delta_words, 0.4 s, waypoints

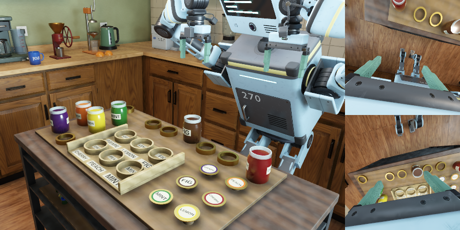R 87 203 1127, 0 100 0, 70 0 -71, 110. L 371 214 955, 0 100 0, -70 0 71, 110. Base. Camera 516, 0 37 93, 100 -1 0

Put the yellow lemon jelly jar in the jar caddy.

B507494493
